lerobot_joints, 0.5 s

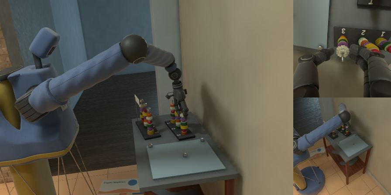R joints 116 15 -117 92 -66 17 67, 847 12 155, 14 1 -99, -16 99 -1, 45, tips 0 -35 177, 15 33 178, -15 33 178. Torso joints 613. Base. Camera 556 -1371 736, 5 95 -31, 99 -8 -9
{"j1.pos": 116.4, "j2.pos": 14.6, "j3.pos": -117.3, "j4.pos": 91.8, "j5.pos": -66.3, "j6.pos": 17.0, "j7.pos": 67.3, "grip.pos": 30, "thumb_x.pos": 0.0, "thumb_y.pos": -34.8, "thumb_z.pos": 176.8, "index_x.pos": 15.2, "index_y.pos": 33.0, "index_z.pos": 178.2, "middle_x.pos": -15.2, "middle_y.pos": 33.2, "middle_z.pos": 178.0, "t1.pos": 612.8, "forward.pos": 0.0, "left.pos": 0.0, "turn_left.pos": 0.0}

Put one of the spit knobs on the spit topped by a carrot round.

{"j1.pos": 120.5, "j2.pos": 15.2, "j3.pos": -115.8, "j4.pos": 92.3, "j5.pos": -68.9, "j6.pos": 20.8, "j7.pos": 66.9, "grip.pos": 26, "thumb_x.pos": 0.0, "thumb_y.pos": -30.8, "thumb_z.pos": 176.8, "index_x.pos": 15.2, "index_y.pos": 29.1, "index_z.pos": 178.2, "middle_x.pos": -15.2, "middle_y.pos": 29.3, "middle_z.pos": 178.0, "t1.pos": 612.3, "forward.pos": 0.0, "left.pos": 0.0, "turn_left.pos": 0.0}
